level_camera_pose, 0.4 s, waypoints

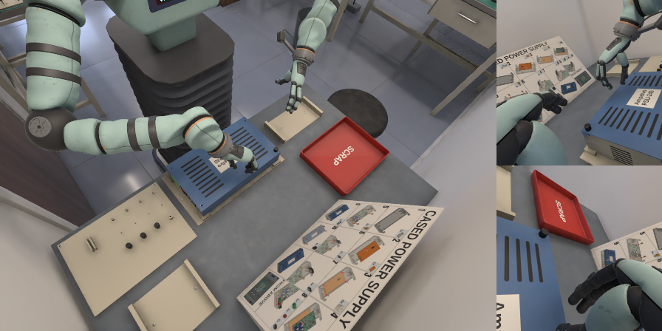R 32 629 335, 3 100 -1, 99 -3 -11, 22, tips 13 22 104, 18 57 106, 4 57 105. L 147 579 554, -45 86 -24, -16 18 97, 81, tips 13 31 88, 18 -110 90, 3 -111 91. Base. Camera 731, 7 88 48, 100 -8 0
R508657334503600499599497489022t500500500i500500500m500500500 L537645389455586476484518597081t500500500i500500500m500500500 B500500500

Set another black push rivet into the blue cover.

R478657314505600499597495478022
